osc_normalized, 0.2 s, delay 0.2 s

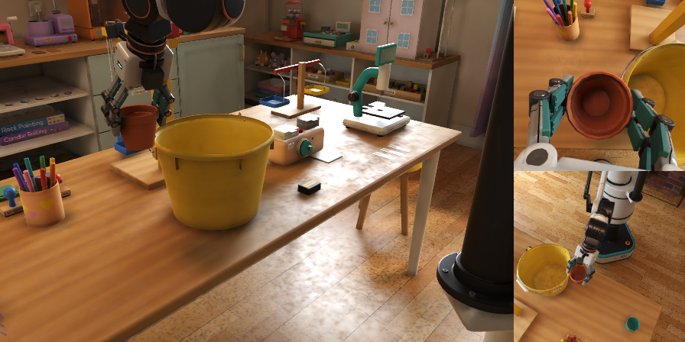R 462 654 284, 37 28 -89, 60 -80 -1, 81. Camera -389 432 556, 91 -1 -41, -1 -100 0

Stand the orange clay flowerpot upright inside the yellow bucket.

[0.244, -0.165, 0.041, -0.001, 0.010, -0.069, -0.12]
